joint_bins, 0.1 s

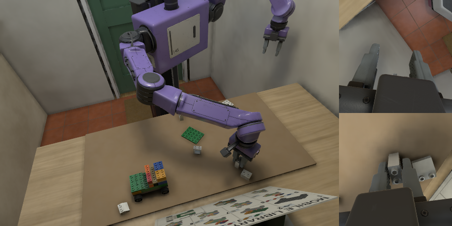R joints 88 27 78 60 -57 -93 -32, 633 -202 42, 0 0 -100, 100 4 0, 22. L joints 169 6 -12 126 8 -50 -69, 396 328 175, 0 0 -100, -95 -30 0, 48. Torso joints 698. Base. Camera 829 -623 754, -58 39 -71, 64 76 -10

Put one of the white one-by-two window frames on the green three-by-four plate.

128 128 128 128 128 128 128 1 128 128 128 128 128 128 128 132 128 128 128 128
